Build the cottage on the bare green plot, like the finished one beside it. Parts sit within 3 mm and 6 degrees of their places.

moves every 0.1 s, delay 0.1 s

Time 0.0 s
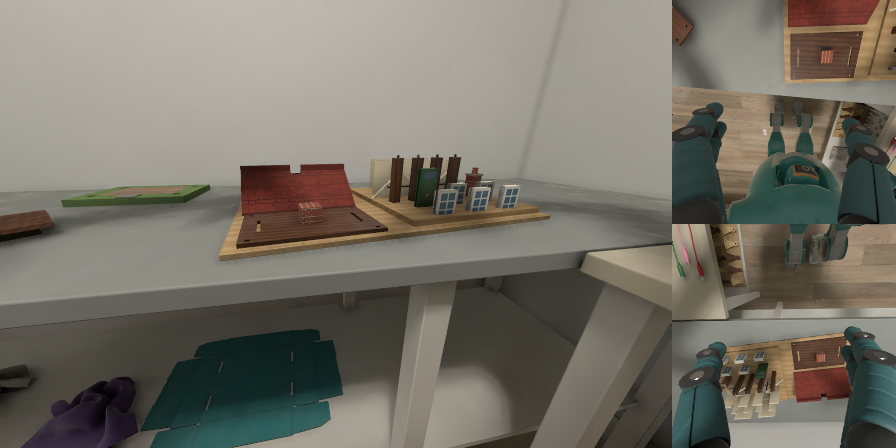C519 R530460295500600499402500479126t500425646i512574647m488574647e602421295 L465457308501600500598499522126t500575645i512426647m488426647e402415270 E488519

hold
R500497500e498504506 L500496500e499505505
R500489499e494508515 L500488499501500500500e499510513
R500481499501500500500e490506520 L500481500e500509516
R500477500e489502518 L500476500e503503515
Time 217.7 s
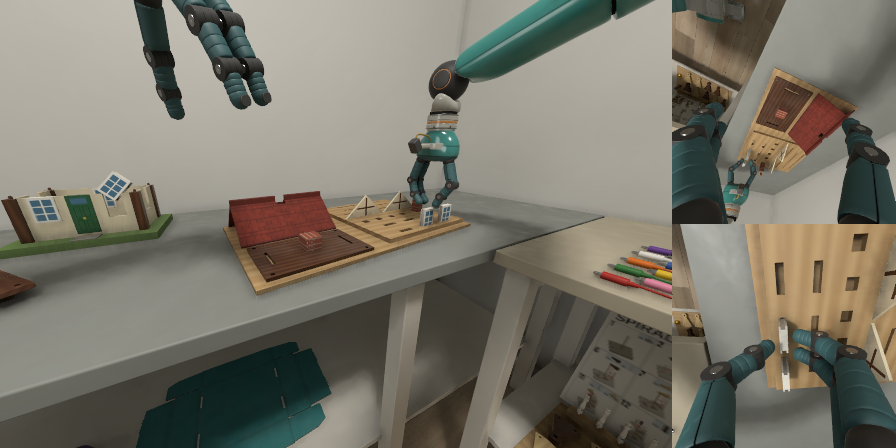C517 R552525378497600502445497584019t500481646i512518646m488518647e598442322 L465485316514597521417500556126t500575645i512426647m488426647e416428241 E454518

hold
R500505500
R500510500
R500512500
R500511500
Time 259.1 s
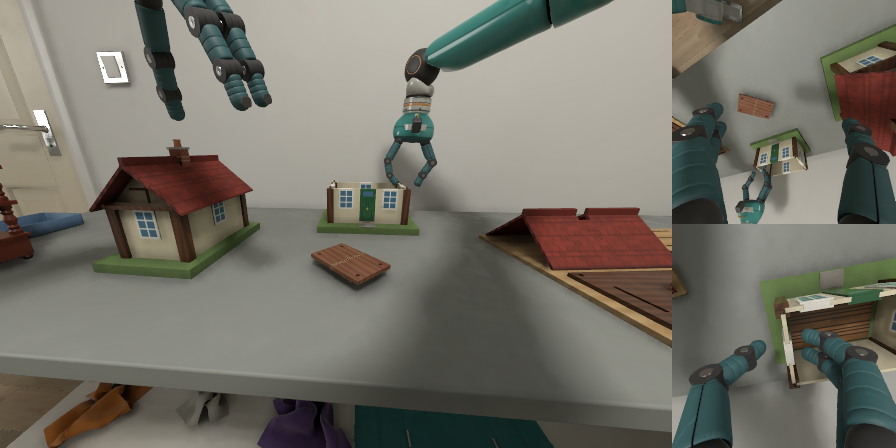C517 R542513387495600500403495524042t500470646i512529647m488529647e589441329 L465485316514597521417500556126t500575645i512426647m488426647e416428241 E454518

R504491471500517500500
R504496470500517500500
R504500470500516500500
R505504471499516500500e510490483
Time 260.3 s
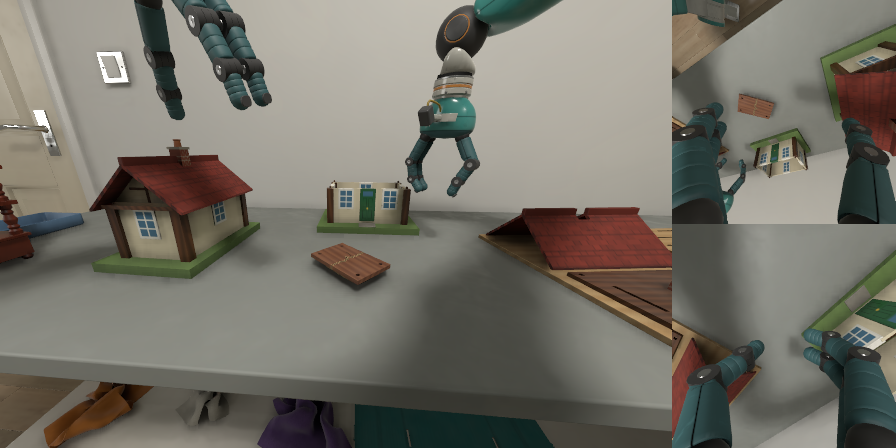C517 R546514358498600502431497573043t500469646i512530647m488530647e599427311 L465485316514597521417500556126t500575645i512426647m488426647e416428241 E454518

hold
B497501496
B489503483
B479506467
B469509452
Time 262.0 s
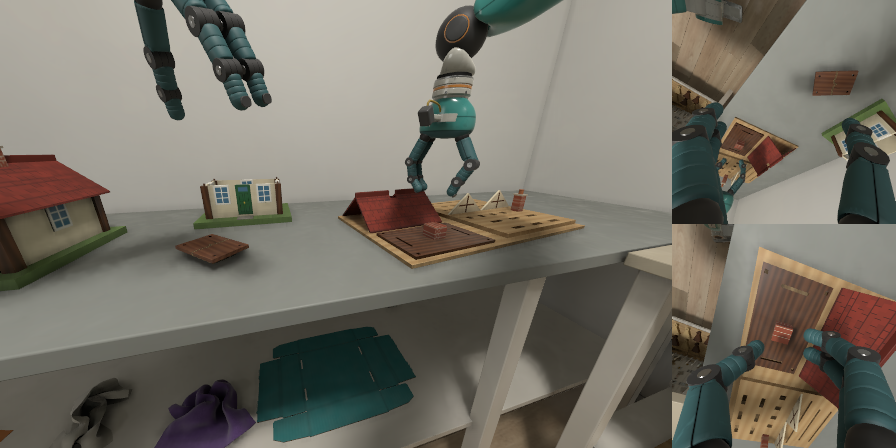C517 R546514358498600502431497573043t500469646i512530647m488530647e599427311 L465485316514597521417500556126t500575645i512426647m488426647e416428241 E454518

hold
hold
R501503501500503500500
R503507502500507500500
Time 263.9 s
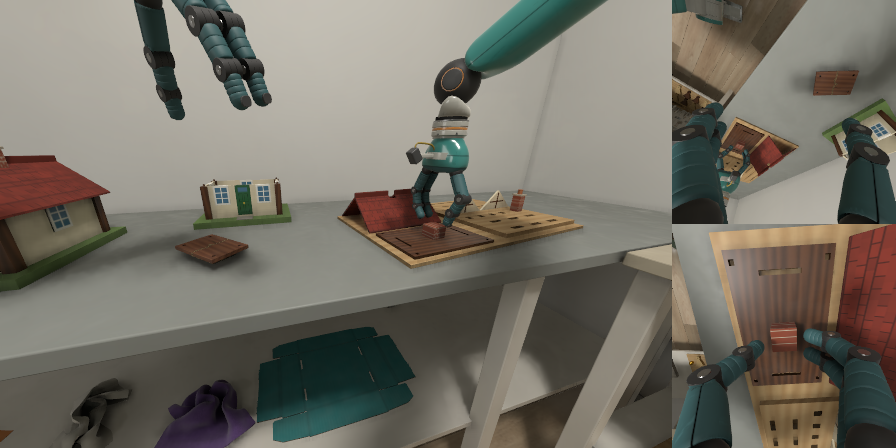C517 R550530361499600501462499593043t500469646i512530647m488530647e596431318 L465485316514597521417500556126t500575645i512426647m488426647e416428241 E454518

R500515500499500499500
R500514500
R500508500
hold
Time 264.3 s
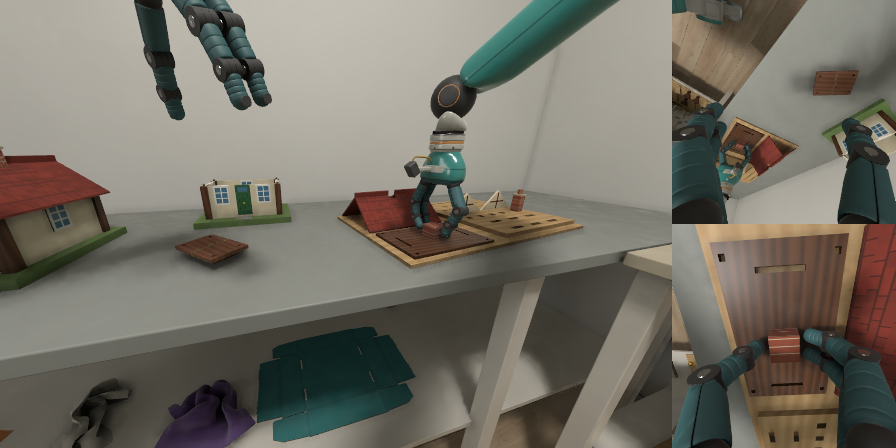C517 R550536361500600500462500593043t500469646i512530647m488530647e594433320 L465485316514597521417500556126t500575645i512426647m488426647e416428241 E454518

R500500500
Rt500504500i500496500m500496500
Rt500505500i500495500m500495500
Rt500505500i500495500m500495500
Rt500505500i500495500m500495500
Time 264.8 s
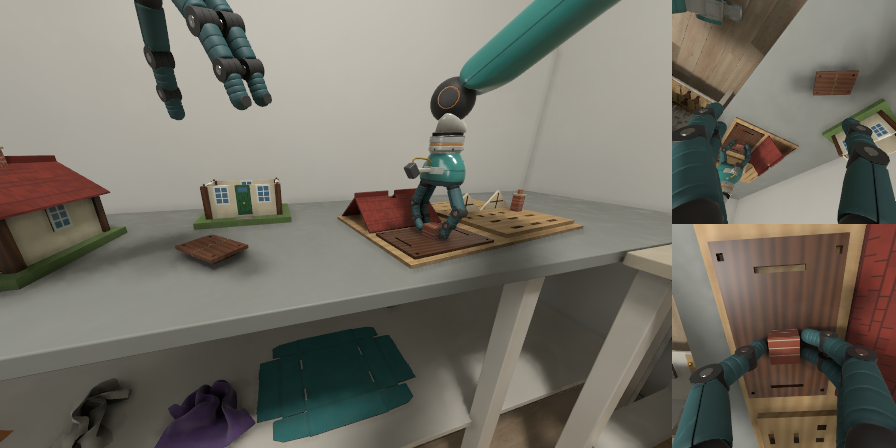C517 R550536361500600500462500593035t500473646i512526647m488526647e594433321 L465485316514597521417500556126t500575645i512426647m488426647e416428241 E454518

Rt500505500i500495500m500495500
Rt500505500i500495500m500495500
Rt500501500i500499500m500499500
Rt500505498i500496499m500496499
Rt500510496i500492497m500493497
Rt500514495i500489496m500490496
Rm500490497
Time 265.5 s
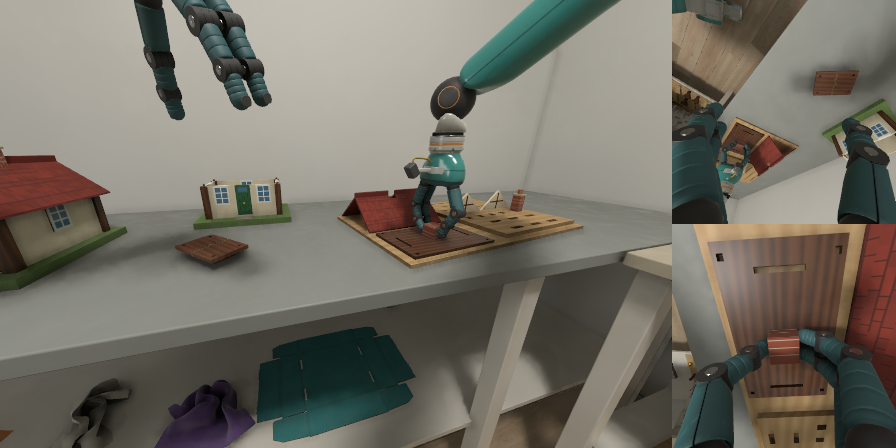C517 R550536361500600500462500593028t500477645i512522647m488522646e594433321 L465485316514597521417500556126t500575645i512426647m488426647e416428241 E454518

hold
Ri500490497
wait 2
R500495500
R500488500
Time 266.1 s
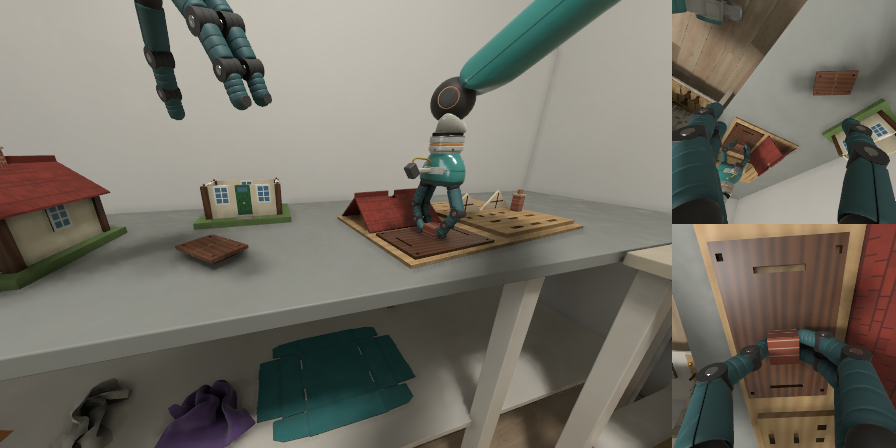C517 R550535361500600500462500593027t500478645i512522646m488522646e594433320 L465485316514597521417500556126t500575645i512426647m488426647e416428241 E454518

R500481500
R500475500
R500465501
R498458502500501500500
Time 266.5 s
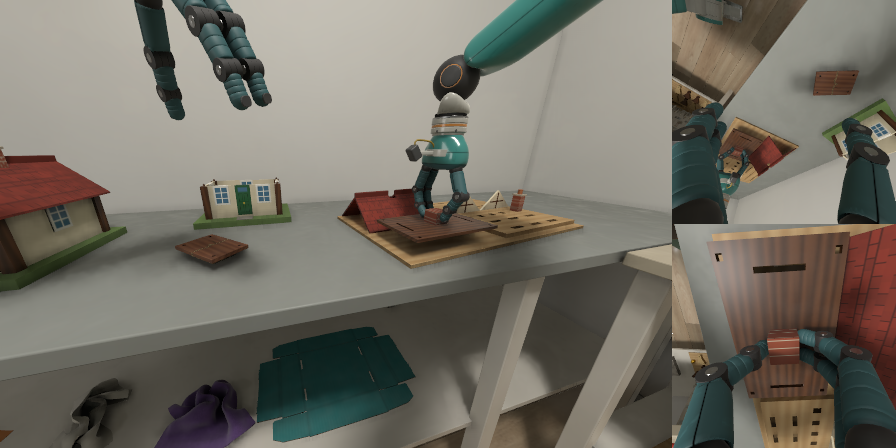C517 R550524361499600500462500593027t500478645i512522646m488522646e596429315 L465485316514597521417500556126t500575645i512426647m488426647e416428241 E454518

R490461512500505500500e502501498
R481470522500508500500e496512514
R473480530500511500500
R470487534500513500500
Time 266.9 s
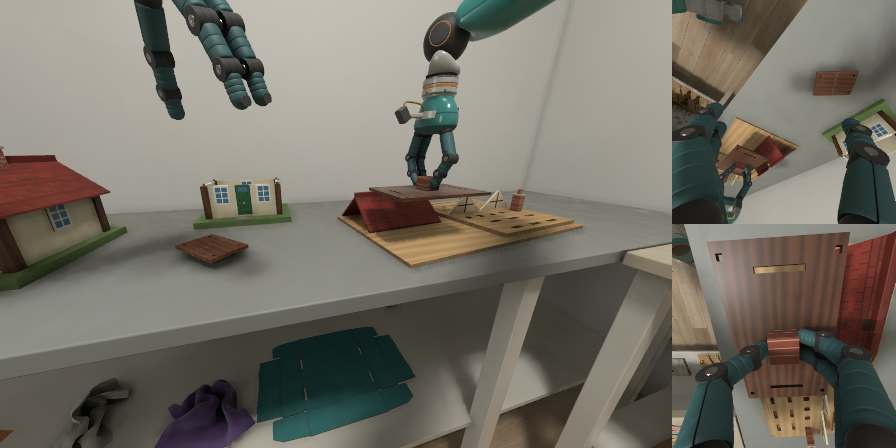C517 R542510370499600500473500596027t500478645i512522646m488522646e594432320 L465485316514597521417500556126t500575645i512426647m488426647e416428241 E454518

R470491534500513500500
R472492532501512500500
R478494524501509500500
R486496515501506500500
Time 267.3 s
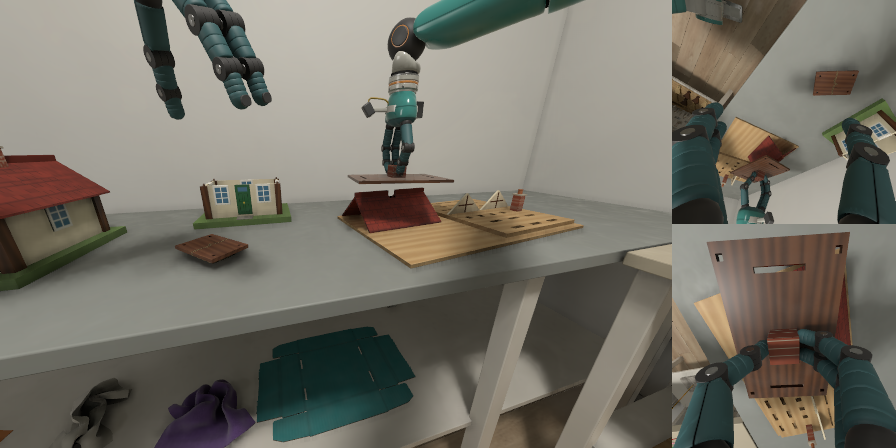C518 R530506383500600500490500599027t500478645i512522646m488522646e586443333 L465485316514597521417500556126t500575645i512426647m488426647e416428241 E454518

R493498507
R498499502500501500500
hold
hold
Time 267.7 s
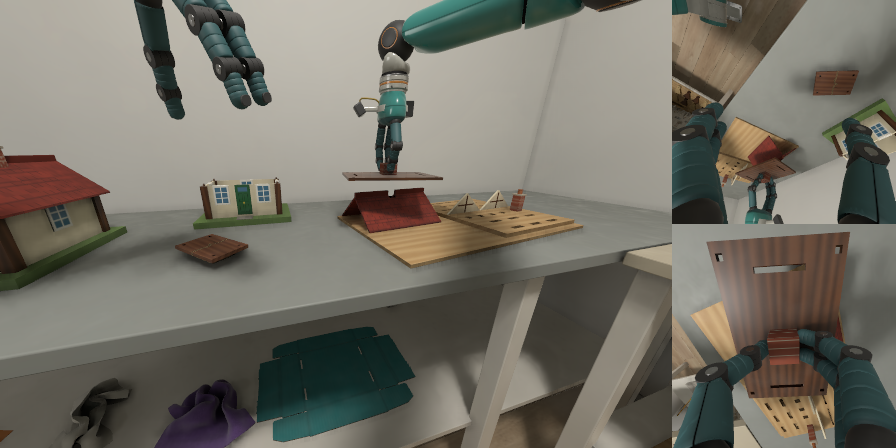C517 R528506385500600500493500600027t500478645i512522646m488522646e584445335 L465485316514597521417500556126t500575645i512426647m488426647e416428241 E454518

B501500501
B506498510
B516496525
B527494541
B536492554
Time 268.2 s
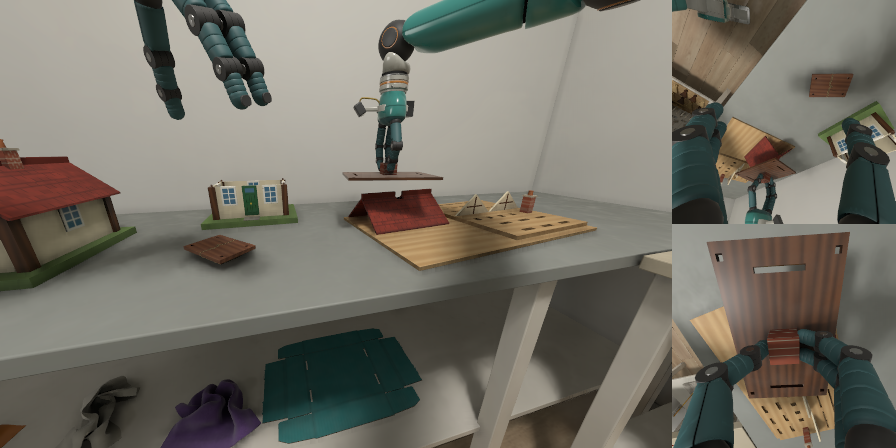C517 R528505385499600501492499600027t500478645i512522646m488522646e580445338 L465485316514597522417500556126t500575645i512426647m488426647e413428241 E454518

B541491563
B543491566
B541492562
B535493554
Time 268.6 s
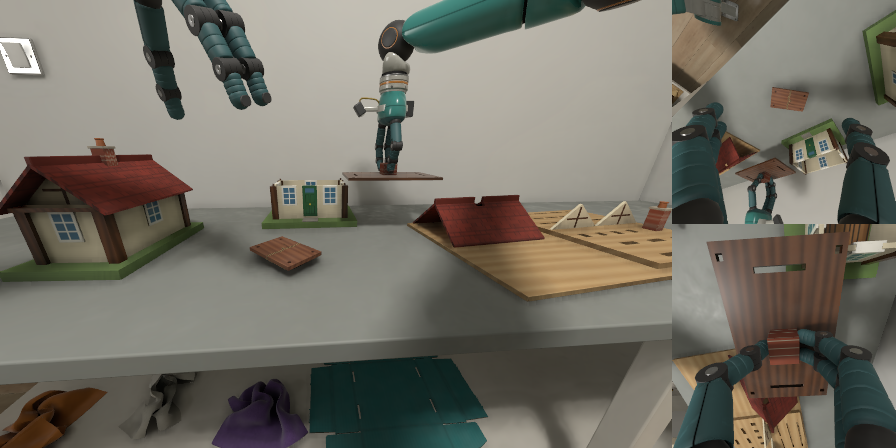C518 R528506385500600500492500600027t500478645i512522646m488522646e580445338 L465485316514597521417500556126t500575645i512426647m488426647e414428240 E454518

B526494541
B516496525
hold
hold
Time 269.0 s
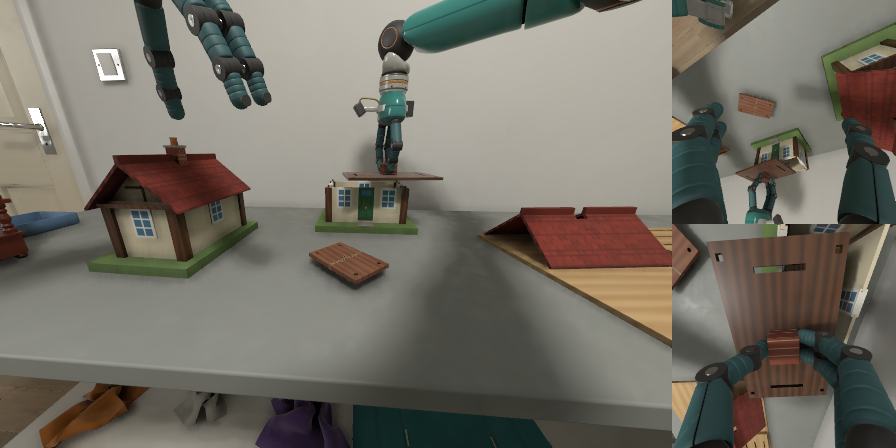C518 R528506385500600500492500600027t500478645i512522646m488522646e584445334 L465485316515597521417501556126t500575645i512426647m488426647e416428241 E454518

R496498504500502500500 B500500500
R489498513500505500500
R480500523500507500500
R477501526500509500500
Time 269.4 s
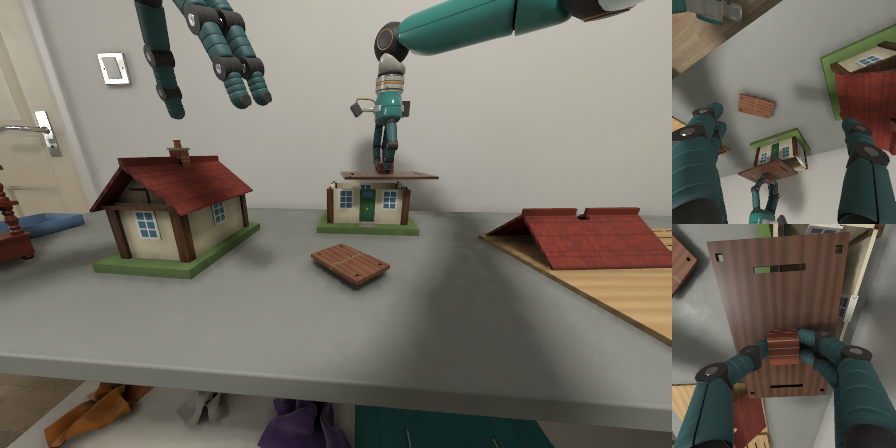C518 R525505389500600500497500600027t500478645i512522646m488522646e578450339 L465485316514597521417500556126t500575645i512426647m488426647e416428241 E454518

R482504519500507500500
R490508511500504500500
R496506505
hold
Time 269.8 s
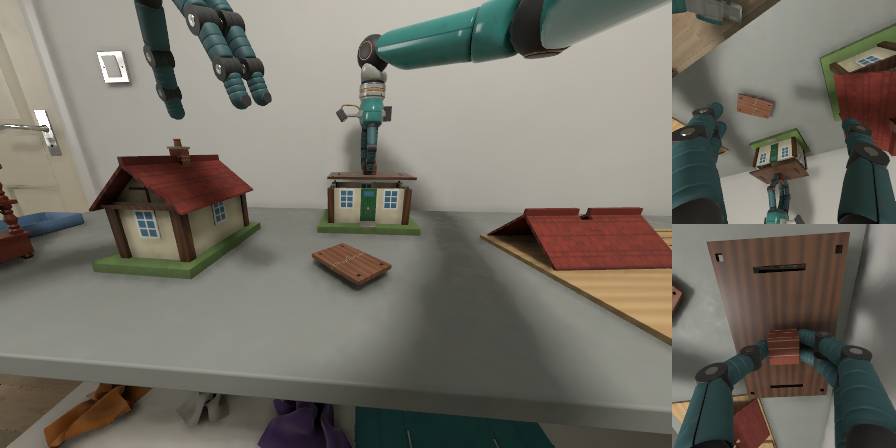C517 R518508396500600499506501600027t500478645i512522646m488522646e570456344 L465485316514597521417500556126t500575645i512426647m488426647e416428241 E454518

R500500500
hold
hold
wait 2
R500502500500501500500
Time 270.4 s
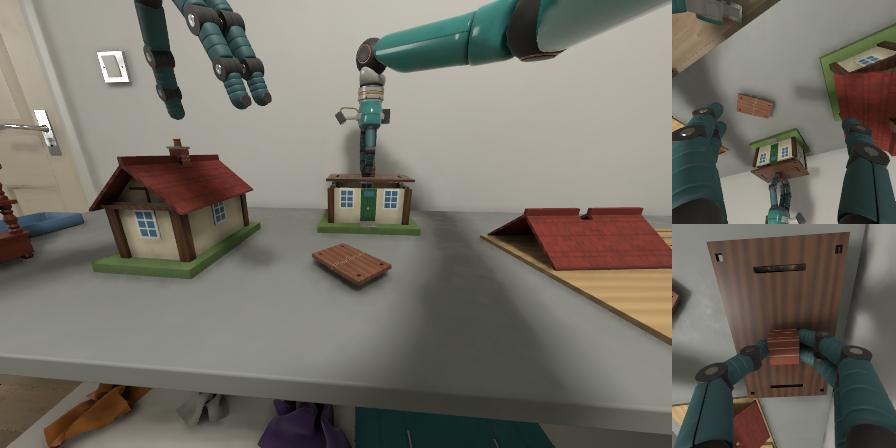C517 R518508397500600500506500600027t500478645i512522646m488522646e570456344 L465485316514597521417500556126t500575645i512426647m488426647e416428241 E454518

R500504499499502500500
hold
hold
hold
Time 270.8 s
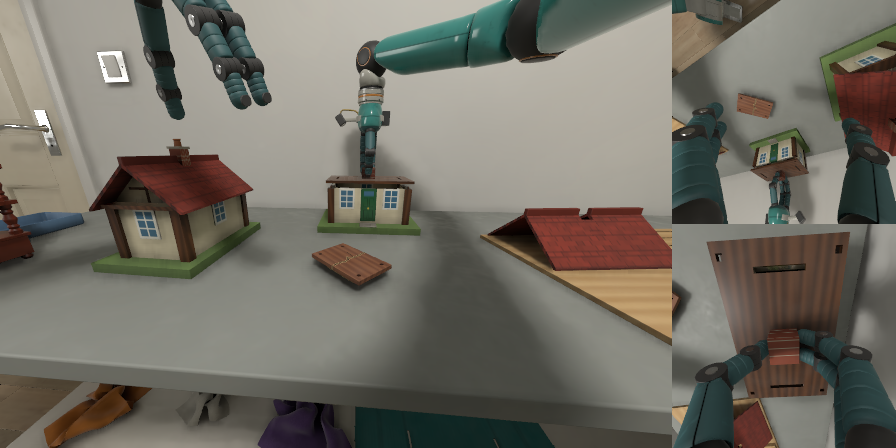C517 R518509396500600499508501600027t500478645i512522646m488522646e570456344 L465485316514597521417500556126t500575645i512426647m488426647e416428241 E454518

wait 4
R500501501501500499500
R500502501
R500504500
R500505500
R500505500
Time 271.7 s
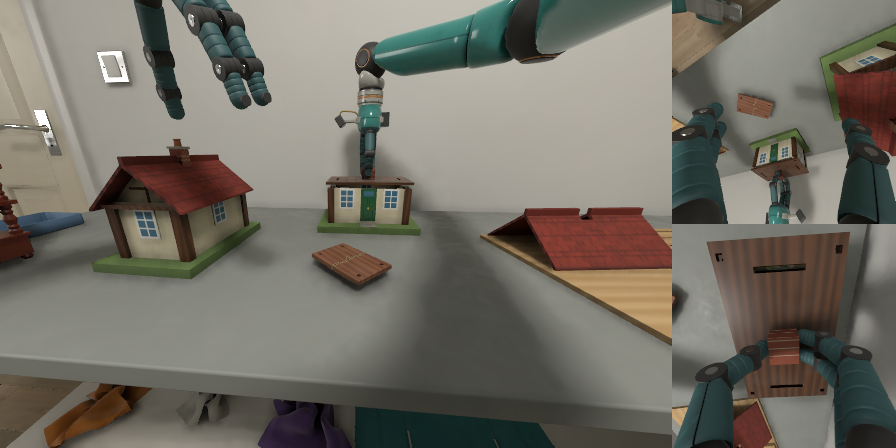C517 R518510397501600500508500600027t500478645i512522646m488522646e570457344 L465485316514597521417500556126t500575645i512426647m488426647e416428241 E454518

R500505500
hold
hold
R500500500
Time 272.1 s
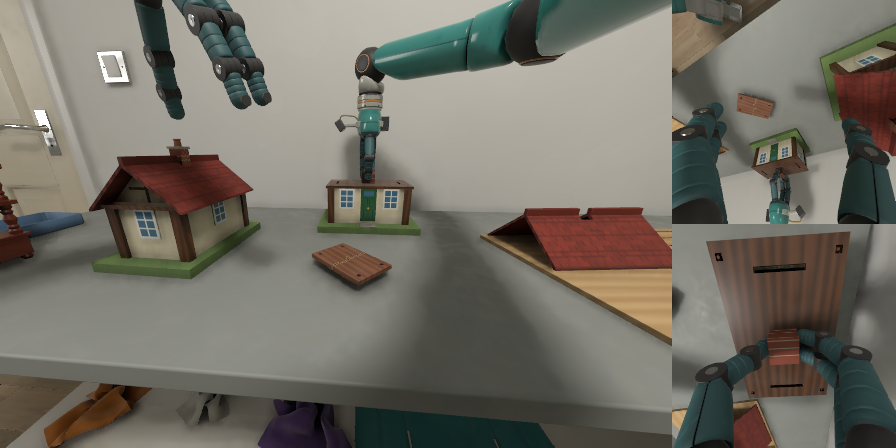C517 R518512397501600500508500600027t500478645i512522646m488522646e570457344 L465485316514597521417500556126t500575645i512426647m488426647e416428241 E454518

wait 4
Rt500507498i500495499m500495499
Rt500500499i500499500m500499500
Rt500498500i500501500m500501500
Rt500497500i500503500m500503500
Rt500497500i500504500m500504500
Rt500494500i500506500m500507500
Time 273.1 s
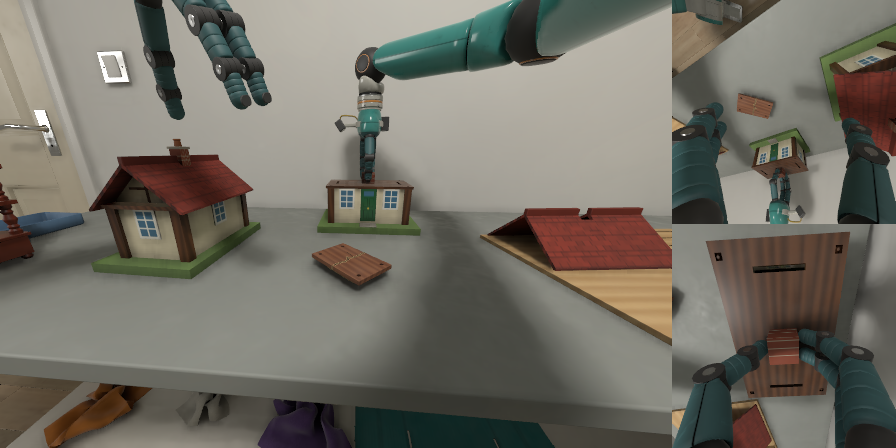C517 R518512397501600500508500600033t500474645i512524647m488525647e570457344 L465485316514597521417500556126t500575645i512426647m488426647e416428241 E454518

Ri500505500m500505500
Ri500504500
hold
hold
hold
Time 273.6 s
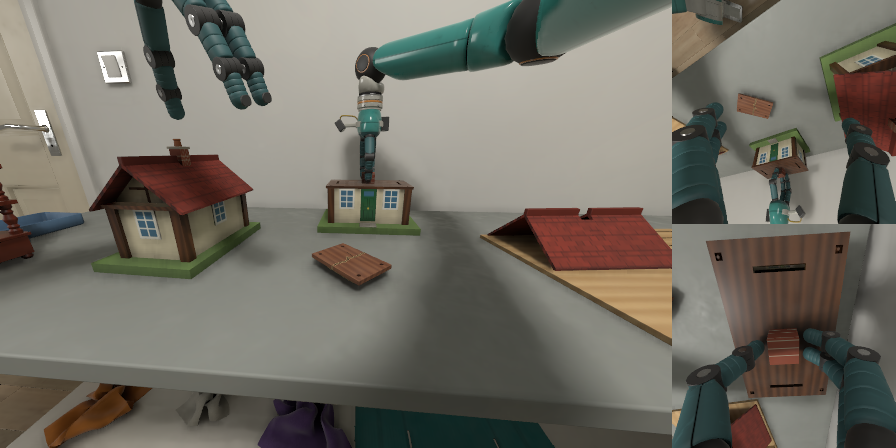C517 R518512397501600500508500600043t500469645i512530647m488529647e570457344 L465485316514597521417500556126t500575645i512426647m488426647e416428241 E454518

hold
R500493500
R501485500
R506477499500498500500
R512473498500495500500t500504500i500496500m500496500
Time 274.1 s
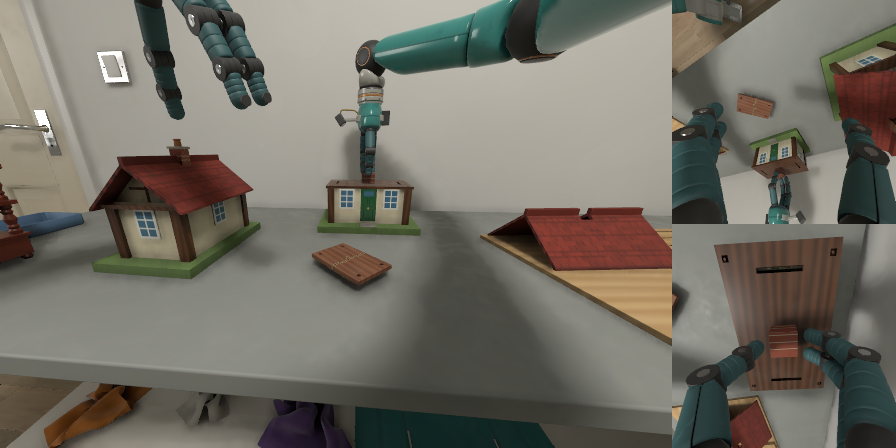C517 R519506396501600500507500600044t500469645i512530647m488529647e571455343 L465485316514597521417500556126t500575645i512426647m488426647e416428241 E454518

R520481497501491500500t500512500i500488500m500488500
R526494497501488500500i500488500m500488500
R522501497500490500500t500502500i500499500m500499500
R514502498500494500500t500504499i500496499m500496499
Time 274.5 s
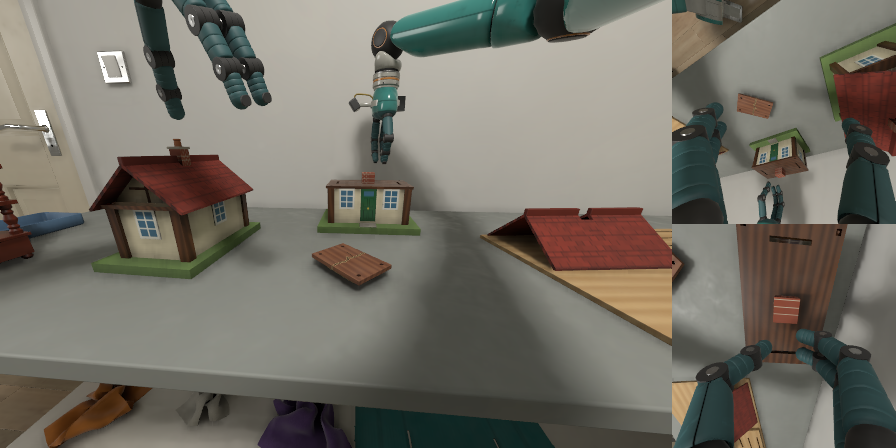C517 R528502395500600501492499600024t500479645i512520647m488520647e578450339 L465485316514597521417500556126t500575645i512426647m488426647e416428241 E454518

R507502499t500503500i500496500m500496500
R502500500500499500500t500504499i500496499m500496499
R500500500t500507498i500494498m500494498
Rt500502500i500498500m500499500
